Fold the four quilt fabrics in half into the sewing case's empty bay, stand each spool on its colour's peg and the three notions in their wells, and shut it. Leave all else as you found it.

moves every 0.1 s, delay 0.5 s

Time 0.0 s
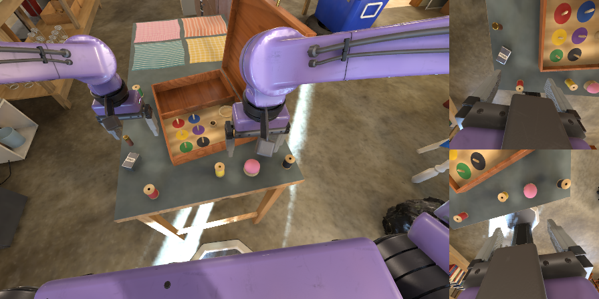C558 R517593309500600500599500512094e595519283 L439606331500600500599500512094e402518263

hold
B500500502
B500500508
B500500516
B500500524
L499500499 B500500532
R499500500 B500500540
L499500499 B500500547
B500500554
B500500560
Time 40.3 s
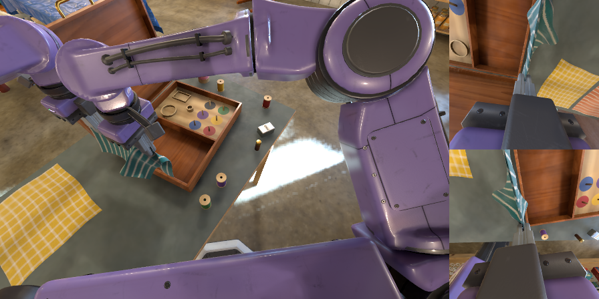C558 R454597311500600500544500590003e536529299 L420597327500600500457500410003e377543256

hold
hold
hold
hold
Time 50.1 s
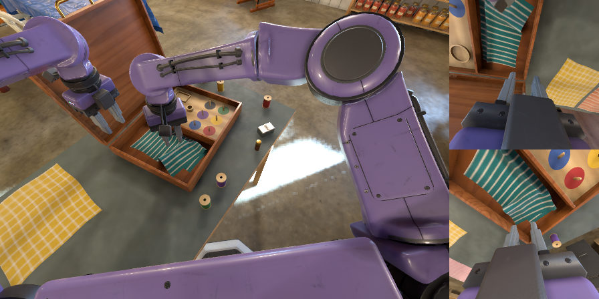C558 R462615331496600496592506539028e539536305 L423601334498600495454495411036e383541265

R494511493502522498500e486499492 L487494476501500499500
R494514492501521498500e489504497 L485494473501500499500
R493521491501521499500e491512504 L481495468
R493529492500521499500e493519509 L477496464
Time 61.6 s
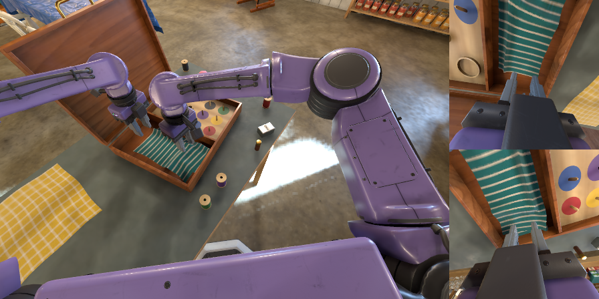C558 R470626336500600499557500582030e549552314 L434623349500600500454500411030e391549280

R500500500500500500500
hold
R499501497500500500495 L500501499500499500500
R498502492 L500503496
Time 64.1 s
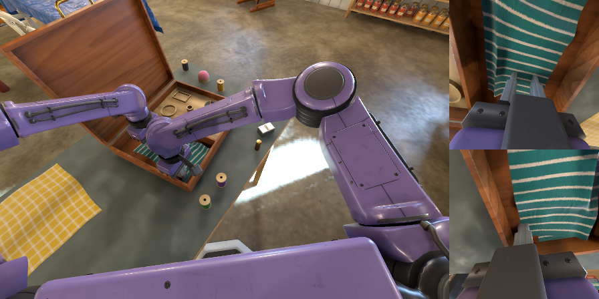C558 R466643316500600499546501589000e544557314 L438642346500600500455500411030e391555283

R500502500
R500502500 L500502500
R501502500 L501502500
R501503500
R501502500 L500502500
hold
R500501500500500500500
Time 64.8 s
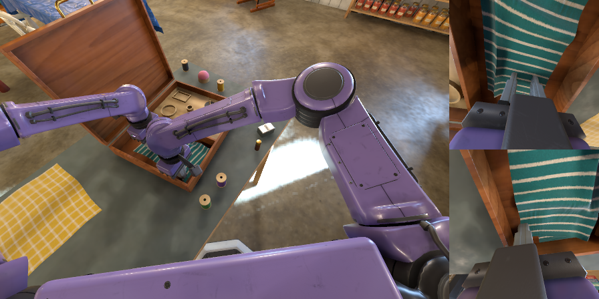C558 R465643316500600499546501589000e543557314 L438643346500600500455500411030e391556283

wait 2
R502501501
R503501502
R505501504
R506501505
R507501506
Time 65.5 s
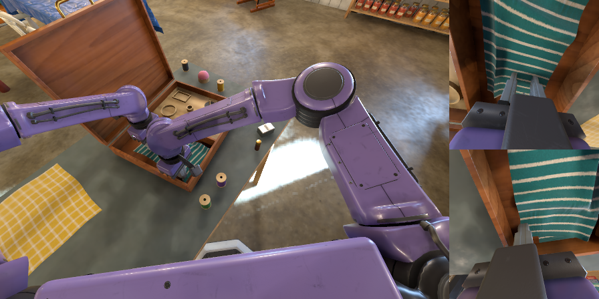C558 R465643316500600500546500589000e543557315 L438643346500600500455500411030e391556284

R507501506
R507501507
R507501506
R507501506
R507501506
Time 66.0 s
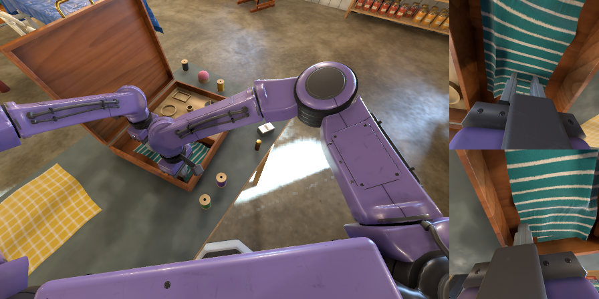C557 R467643317500600499546501589000e544557315 L438643346500600500455500411030e391556284

R506501505
hold
hold
hold
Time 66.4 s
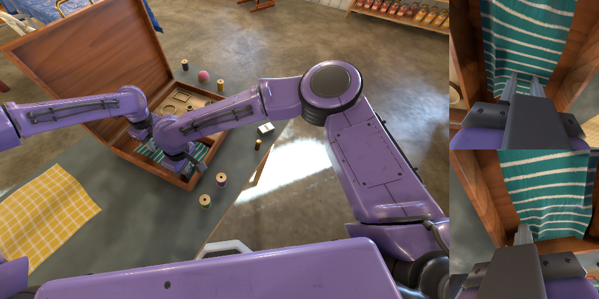C557 R469643319500600499546501589000e546557315 L438643346500600500455500411030e391556284

hold
R500493501 L500493500
R500484501 L500485499
R498471500 L499472499
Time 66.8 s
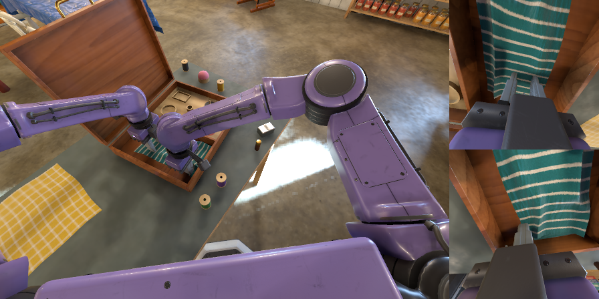C558 R471643320500600499546501589000e548557316 L438643346500600500455500411030e391556284

R497462499501499500500e503482496 L498463497
R494458497 L495457494
R491457497 L491457490
R488459496 L487459486e486486478
R485460494 L485460484
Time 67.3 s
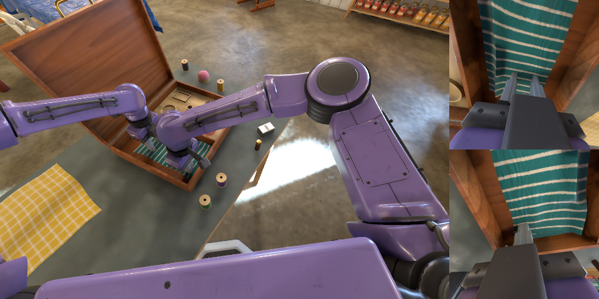C558 R471641320500600499546501589000e549556315 L438641345500600500455500411030e391555283

R484461493 L484461482
R484461493e489485491 L483461482
R485461493e489486491 L483461482
R485462493e489487491 L484462483
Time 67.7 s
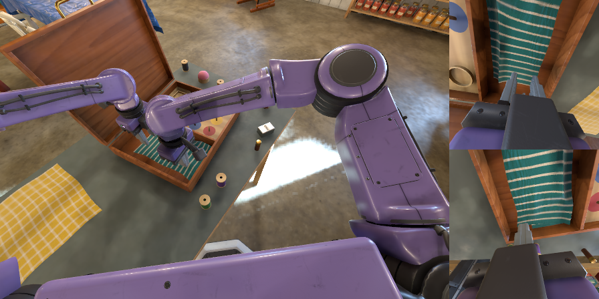C558 R469628320500600500545500589000e549549313 L436628344500600500455500411030e389549279

R487468494 L486468485
R490476496 L489475488
R494485497
R497493499 L497493497
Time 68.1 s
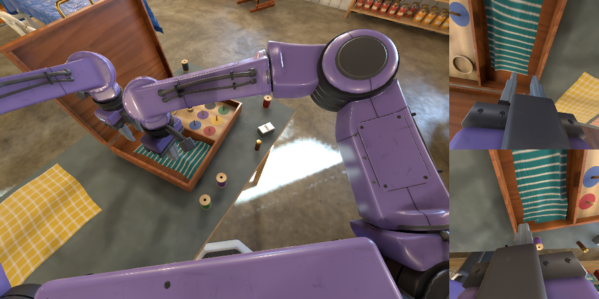C558 R464615318500600500545500589000e546543310 L431615338500600501455501411030e384545271

hold
hold
hold
hold
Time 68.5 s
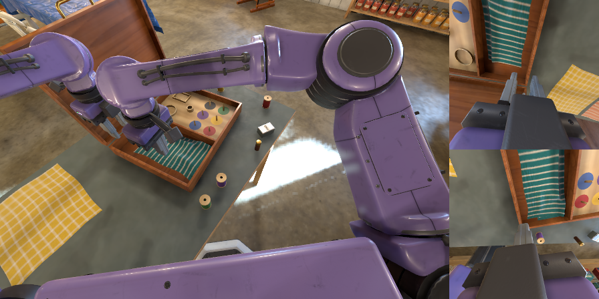C557 R460605316500600500545500589000e543539308 L426605333500600501455501411030e381543263

B500500505
B500500514
B500500526
L499500499 B499500536
B500500545
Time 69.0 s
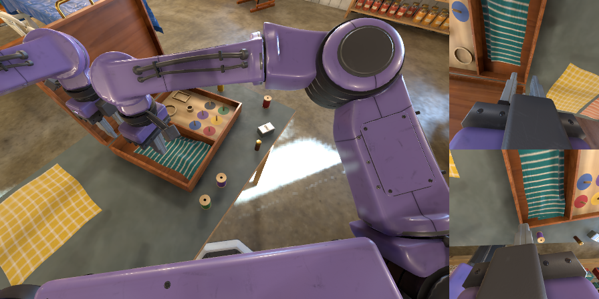C558 R459604316500600500545500589000e542538307 L426604333500600500455500411030e381542262

R499500499 B500500553
L500500499 B500500561
R499500500 L499500500 B500500569
B501500573
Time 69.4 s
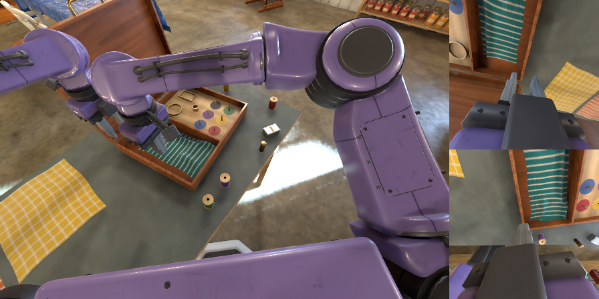C558 R459604316500600500545500589000e543538306 L426604333500600500455500411030e381542264

B501500579
B501500582
L500500499 B501500584
B501500584
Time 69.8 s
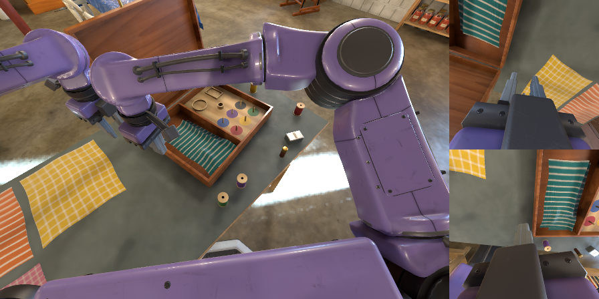C558 R459604316500600500545500589000e544538306 L426604333500600500455500411030e381542265

B501500585
B501500582
B502499578
B502499573
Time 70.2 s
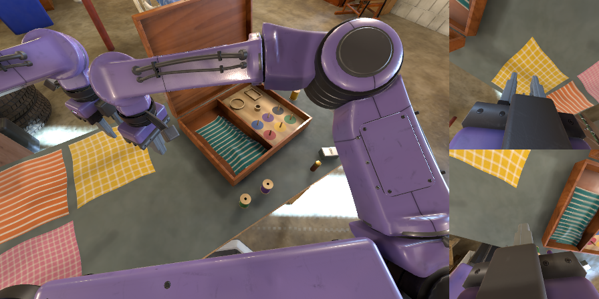C558 R459604316500600500545500589000e544538305 L425604333500600500455500411030e382542265

B501499568
B501499562
L501499500 B501499552
B501499543
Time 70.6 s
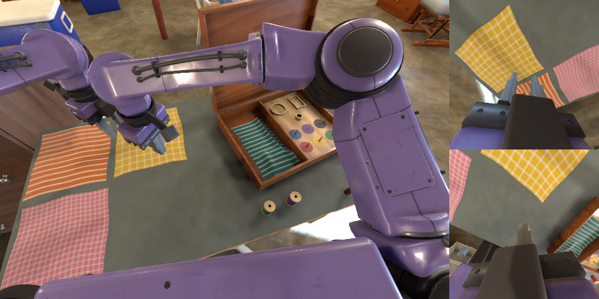C558 R459604316500600500545500589000e544538306 L425604333500600500455500411030e382542265

R502500501 B501499534
B501499524
B501499514
L502500501
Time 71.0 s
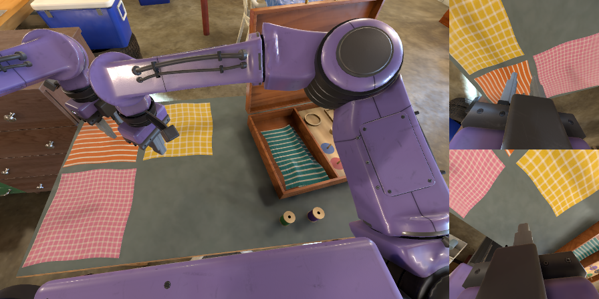C558 R459604316500600500545500589000e543538306 L425604333500600500455500411030e381542264

hold
hold
R501500500
hold
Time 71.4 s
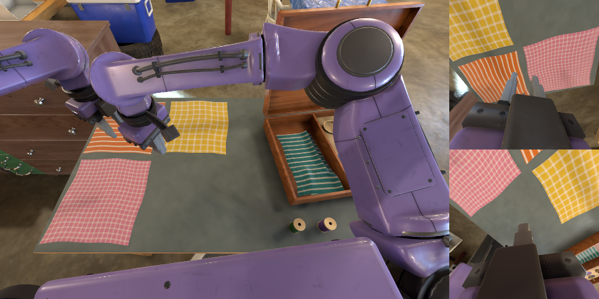C558 R459604316500600500545500589000e542538307 L425604333500600500455500411030e381542263

hold
R504504507500498500540 L504504505500498500520 B500500500
R509509516500496500540 L508509511500496500500
R516516528500494500535 L514516520500494500500
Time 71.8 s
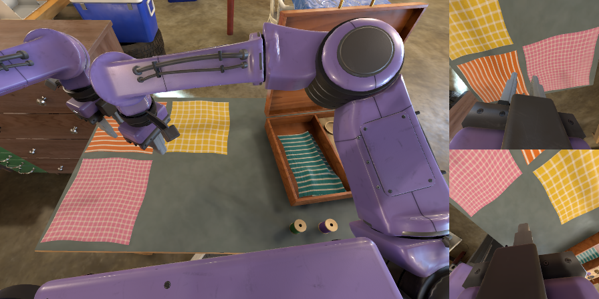C558 R459604316500600500545500589000e542538307 L426604333500600500455500411030e381542262

R521521537500492500500 L519521526500492500500
R524524542500491500500e519523515 L522525530500491500500
R525526543500490500500e519526515 L522525531500490500500
R526526543500490500500e518527514 L522525531501490500500
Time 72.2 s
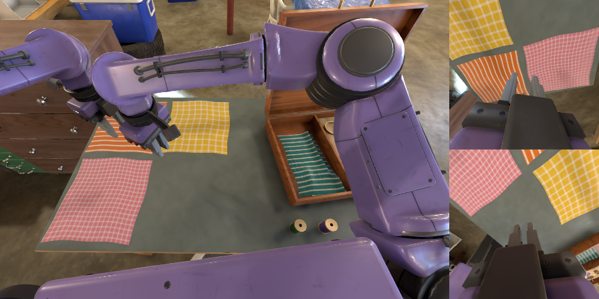C557 R460604317500600500544500590031e542538307 L426604334500600500456500410045e381542263

R526526544500490500500 L522525531501490500500
R526526543500490500500 L522526531501490500500
R525526543500490500500 L522526531501490500500
R525525543500490500500 L522526532500490500500
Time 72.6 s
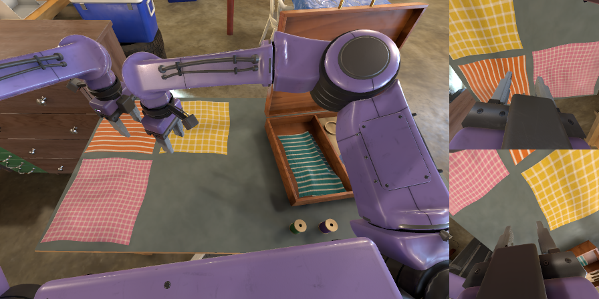C558 R466611328500600500536500593050e547543311 L432611342500600499464500407050e386542271

R525525544501490500500e510524506 L522525532500490500500
R525525544501490500500e507527506 L522525531501490500500
R525526544501490500500 L522525531501490500500
R525526543500490500500 L522526531501490500500
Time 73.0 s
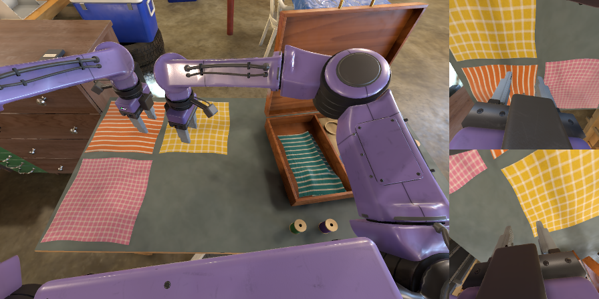C558 R474619342500600500525500597050e552552315 L439619352500600500474500403050e395543281

R525525542500491500500 L521525531501490500500
R521521536500492500500 L518521526501492500500
R516516528501494500500 L514516520501493500500
R509509516 L509509512
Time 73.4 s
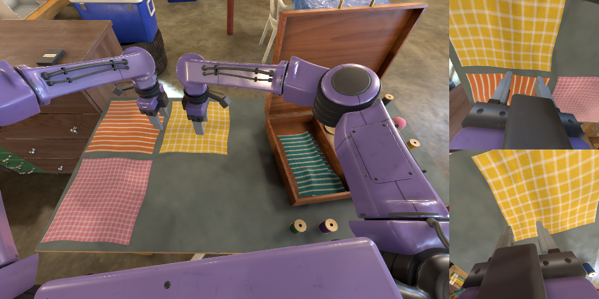C558 R481627355500600500515500599050e555560317 L445627360500600499484499401050e406548291

hold
hold
L500500500
hold
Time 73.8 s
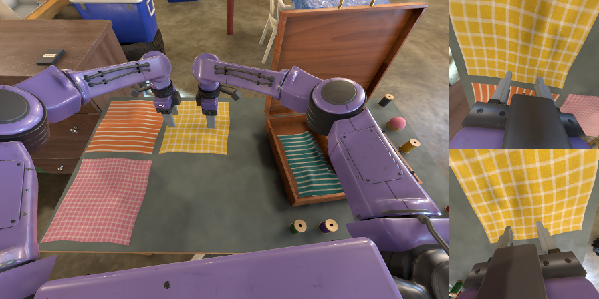C558 R490636369500600499504501600050e555567318 L453635371500600499495499400050e417555298

hold
R500503500 L500503500
R500506500 L500506500
R501511500 L500511500e499510502
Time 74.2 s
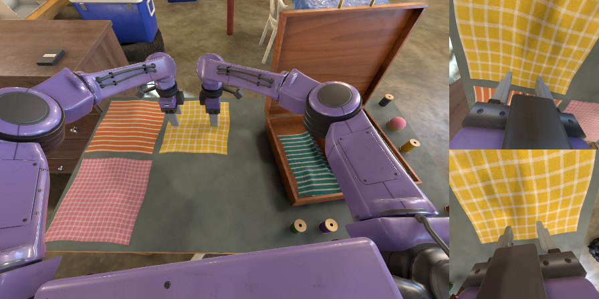C558 R492637372500600500502500600050e554569318 L454637373500600500498500400050e421558300

R501513501 L500514501
R501515501 L500516501500500499500
R500515501 L500516500
R500514500 L500514500
R500511500 L500510500
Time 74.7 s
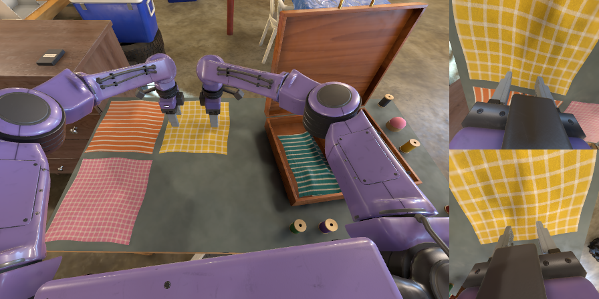C558 R492638372500600500502500600050e554569318 L454638373500600500498500400050e421558300

L500506500
R500503500 L500503500
hold
hold
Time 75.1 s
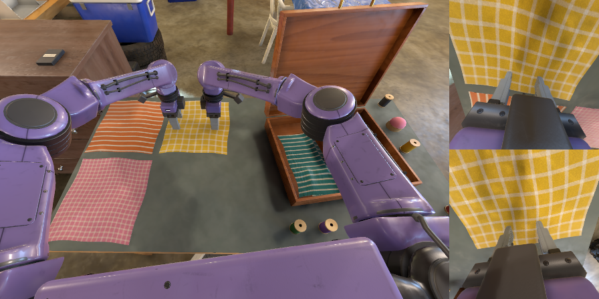C558 R492643373500600500502500600050e553572318 L454643373501600500498500400050e421562301

hold
hold
R500501500 L500501500
R500502500 L500502500
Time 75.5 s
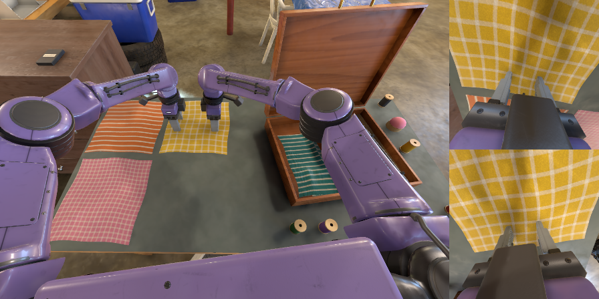C558 R492645373500600500502500600050e553573318 L454645373501600500498500400050e421563301

R500503500 L500503500
R500503500 L500504500
R500504500
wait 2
L500503500
hold
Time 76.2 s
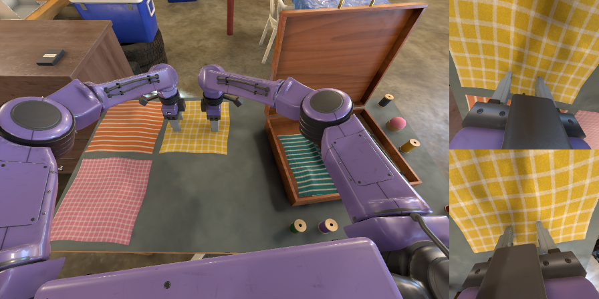C558 R492646373500600500502500600050e553573318 L454646374501600500498500400050e421564301

hold
R500504500500500499494 L500503500500500500494
L500504500
R500503500500500500494 L500504500500500500494
hold
R500504501500500500494 L500503501500500500494
hold
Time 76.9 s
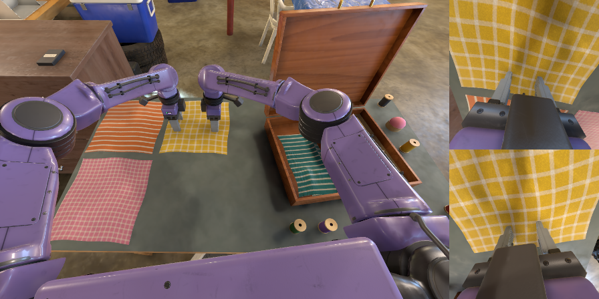C557 R492646373500600500502500600050e553573318 L454646374500600500498500400050e421564301

R500504501500500499494 L500504501500500500494
R500503501
R500503502500500500494 L500504502500500500494
hold
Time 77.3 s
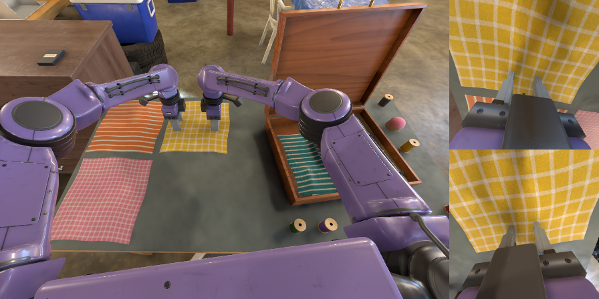C557 R492646373500600500502500600040e553573318 L454646374500600500498500400041e421564302

R500504502500500500494 L500504501500500500494
hold
R500504501500500500494 L499504501500500500494
hold
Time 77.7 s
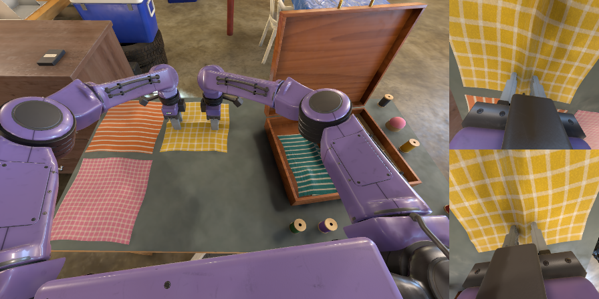C557 R492646373500600500502500600030e552573318 L454646374500600500498500400031e421564302

R500504501500500500495 L499504501500500499495
hold
R500504501500499500497 L500504501500500500497
hold
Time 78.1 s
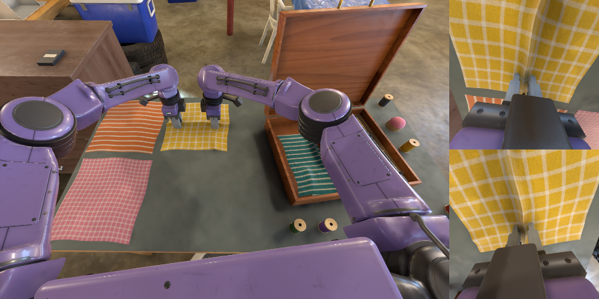C557 R492646373500600500502500600019e552573318 L454646374500600500498500400020e421564302

R500503501500500500497 L500504501500500500497
hold
R500504501
R500504501500500499504
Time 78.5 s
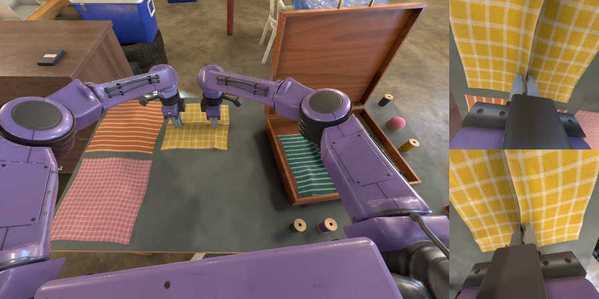C557 R491646373500600500502500600009e552573318 L454646374501600500498500400011e421564302

L499504501499500500497
hold
hold
R500503501 L500504501500500500504
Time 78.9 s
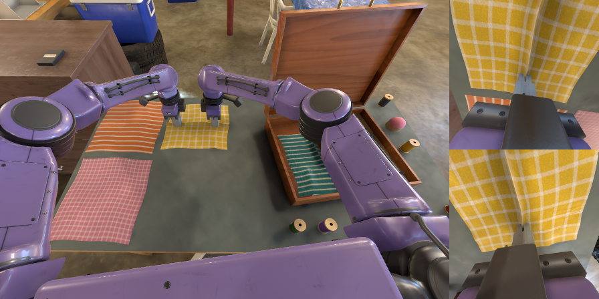C557 R492646373500600500502500600002e552573318 L454646374500600500498500400003e421563302

hold
R500504501
hold
hold
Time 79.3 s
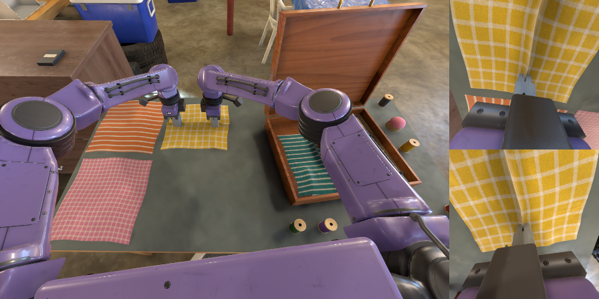C557 R492646373500600500502500600002e552573318 L454646374500600500498500400002e421564302

R500497501 L499496501
R500488501 L499488501
R500476500 L499476501
R500465499 L500465500
R500460498499499501500 L500459499500501500500
R501458499 L501458499
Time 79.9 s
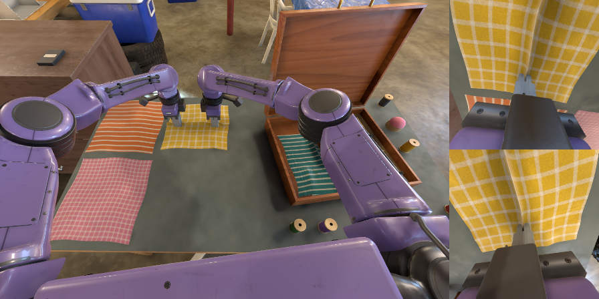C557 R492646373500600500502500600002e552573318 L454646374500600500499500400002e421564302

R501458501e503483499 L500459500
R500459500e502482498 L500459500
R497460495e501483498 L497460496
R494462489e502481497 L494462492
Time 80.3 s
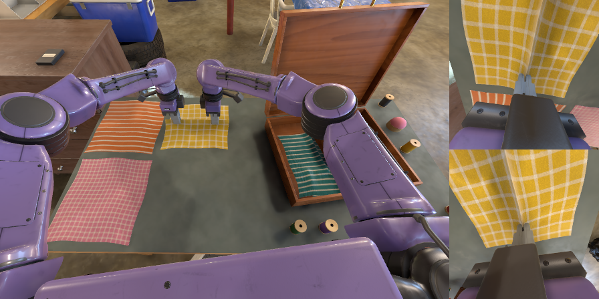C558 R492640373500600500502500600002e553569317 L454640373500600500498500400002e421560300

R489468481500503500500e502481497 L490467486500502500500
R485474474500505500500e502481497 L487474481500505500500
R482480470500508500500e502482496 L485480478499508500500
R480484466499508500500e500484496 L483485476499509500500
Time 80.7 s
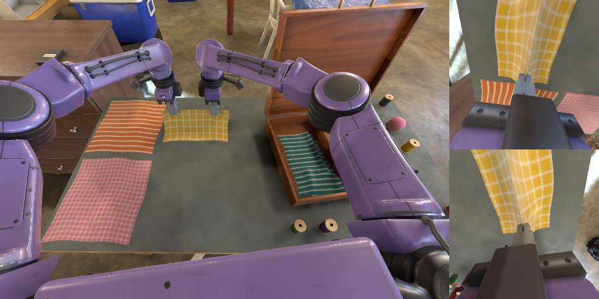C558 R492627373499600499501501600002e554563317 L454627373501600500498500400002e420553298

R480488465499508500500 L482488475499509500500
R480490465499508500500 L482490474500508500500e471492481
R480491465500508500500 L481491474500508500500e471494480
R479491464500508500500 L482491474500508500500e472495479
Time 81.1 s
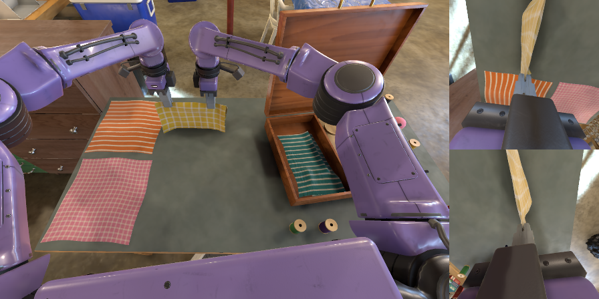C558 R489615368499600500504500600002e555557316 L451615370500600500496500400002e416546295

R479491464500508500500 L481491474500508501500e474495479
R479492464500508500500 L482491474499507501500
R479492465500508500500 L482491474499507500500
R479492464499507500500 L482492474499507500500
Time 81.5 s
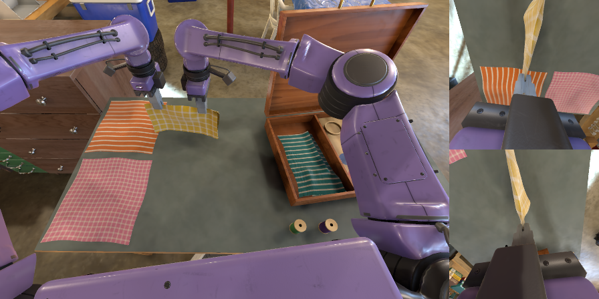C558 R483611359499600500511501599002e555552315 L447611363501600500487500401002e407542289

R479491465499507500500e488489493 L481492474500508500500
R479491464499507500500 L481492473500508500500
R480491464500508500500 L482491474500508500500
R480491465500508500500 L482491474499508500500
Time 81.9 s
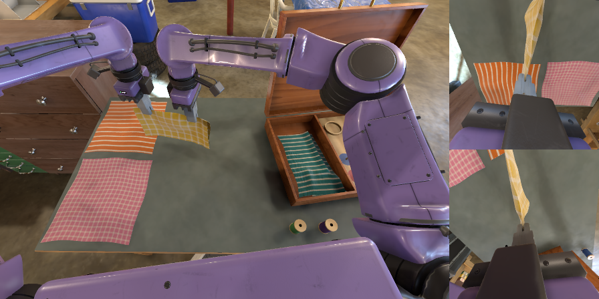C558 R476608346500600500522500598002e553547313 L440608354500600500478500403002e398541282

R480492464500508500500 L482491474499508500500
R479492465500507500500 L482491474499507500500
R479492464500507500500e484489489 L482491474500507500500
R480491466500507500500e484491489 L482492475500507500500
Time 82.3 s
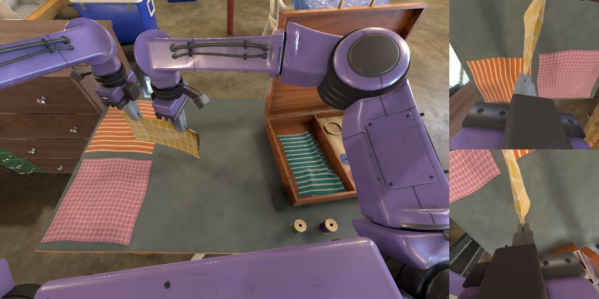C558 R469605334500600499529501596002e549542311 L434605345500600500469500405002e390540274

R483493470500506500500 L485493478500506500500
R487494478500505500500 L489495483499505501500
R493497486 L494497490
R497498494 L497498496
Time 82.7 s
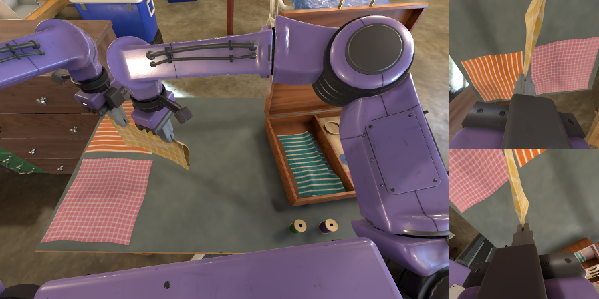C558 R462602323500600500538500593002e544537307 L428602337500600500461500408002e383541266

L499499499500501500500
hold
L500500500
hold
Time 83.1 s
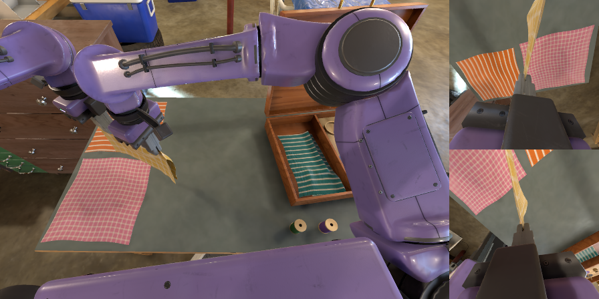C557 R456600313500600500544500590002e539534304 L423600330501600500455500411002e379543258

hold
hold
hold
hold
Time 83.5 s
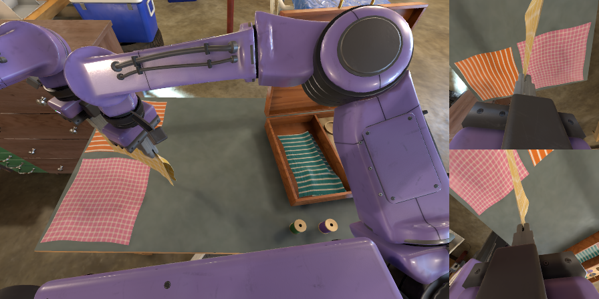C558 R455599311500600500545500589002e538534303 L422599328500600500454500411002e378543257

hold
hold
hold
hold
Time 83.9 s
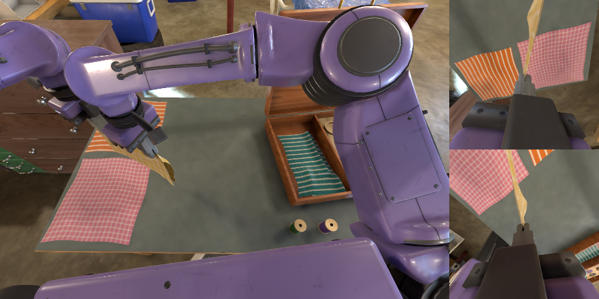C558 R455599311500600500545500589002e538534303 L422599328500600500453500411002e378543257

hold
hold
hold
hold
